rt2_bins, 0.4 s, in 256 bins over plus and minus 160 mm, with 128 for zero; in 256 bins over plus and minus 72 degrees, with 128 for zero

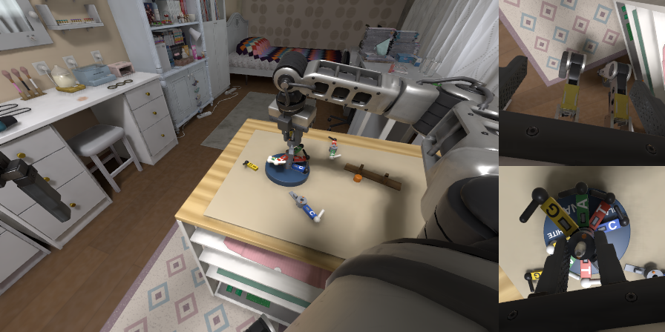R 421 -417 140, 9 -32 -94, -96 -29 1, 27. L 378 142 228, 0 0 -100, 0 -100 0, 110. Base. Head -34 41. Camera 109 -47 442, 62 -43 -66, -57 -82 0

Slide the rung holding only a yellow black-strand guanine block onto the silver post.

0 127 128 110 128 128 128 206 128 128 128 128 128 128 0 128 128 128 128 128
